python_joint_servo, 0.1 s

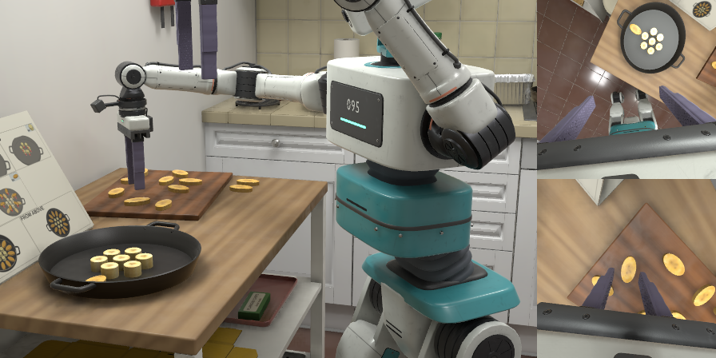R joints 79 74 -71 77 86 -98 0, 450 -540 74, 0 1 -100, 5 -100 -1, 49. L joints 147 -14 -136 38 -15 109 -140, 440 -19 405, 0 0 -100, 0 -100 0, 128. Torso joints 341. Base. Camera 804 1228 556, -36 -90 -26, -93 37 -1
right.servo_j([1.386, 1.295, -1.241, 1.351, 1.495, -1.706, -0.003])
right.gripper.move(0.049)
left.servo_j([2.571, -0.237, -2.365, 0.662, -0.253, 1.899, -2.449])
left.gripper.move(0.128)
torso.move(0.341)
base.move(0.000, 0.000, 0.000)

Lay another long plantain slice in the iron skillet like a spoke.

right.servo_j([1.380, 1.299, -1.244, 1.349, 1.489, -1.700, -0.006])
